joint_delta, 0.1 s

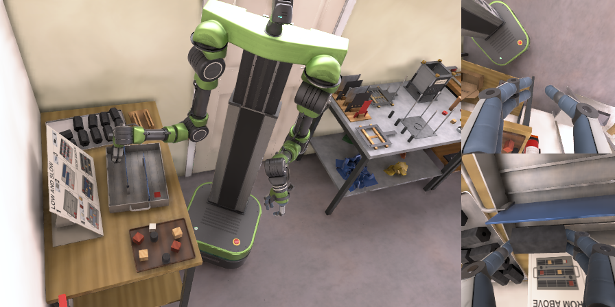R joints 46 -4 112 -48 -104 -86, 269 -558 96, 3 -22 -97, 87 49 -9, 73, tips 0 -45 145, 12 46 146, -12 46 146. L joints -14 -21 140 -36 -97 -128, 340 222 156, 0 0 -100, 64 77 0, 21, tips 0 20 146, 12 -18 146, -12 -19 147. Torso joints 708. Base. Camera 1253 71 1484, -65 -6 -76, -27 95 16

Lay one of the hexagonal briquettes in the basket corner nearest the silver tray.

R501498492503506506485t500520497i500481498m500481498 L500500500500500500499i500500500m500500500 B500500500
